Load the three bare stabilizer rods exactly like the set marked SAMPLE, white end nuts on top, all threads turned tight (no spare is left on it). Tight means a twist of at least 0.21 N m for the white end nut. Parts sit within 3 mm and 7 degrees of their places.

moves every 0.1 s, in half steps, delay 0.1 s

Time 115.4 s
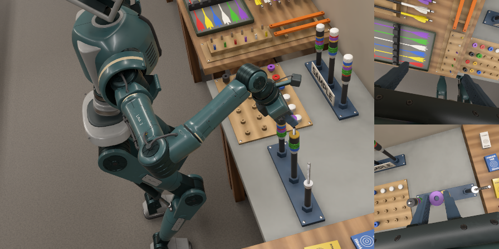C545 R533749485547588511521500402028e445723443 L504719670500600500521500402110e431682681

hold
hold
hold
R500506500
R500512500
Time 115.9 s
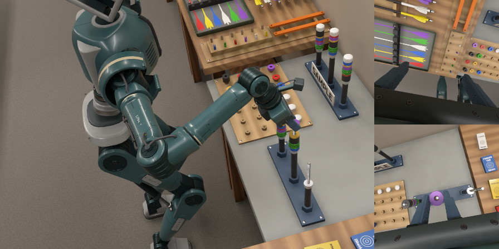C545 R534749481547588510521500402028e444724442 L504719670500600500521500402110e431682681

R500514500
R500516500
R500528500
R500538500
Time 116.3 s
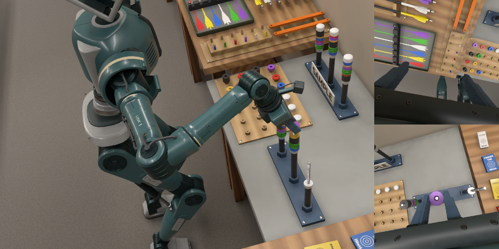C545 R534752481547588510521500402028e444724442 L504719670500600500521500402110e431682681

R500528500
R500512500500500500516
hold
hold
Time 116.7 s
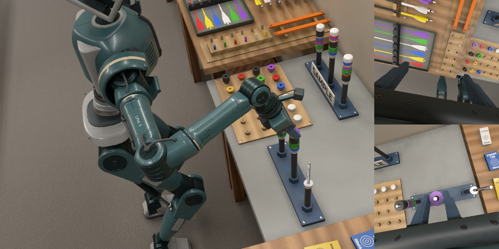C545 R534758481547588510521500402029e443725442 L504719670500600500521500402110e431682681

hold
hold
hold
R496484501
R492468501
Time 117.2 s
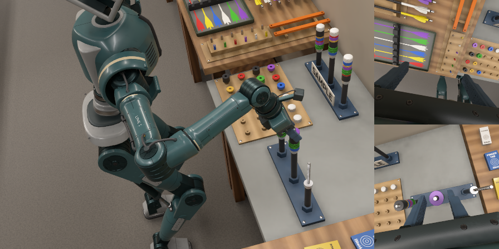C545 R534758481547588510521500402044e443725442 L504719670500600500521500402110e431682681

R488452512
R485450529
R485472562
R485502590
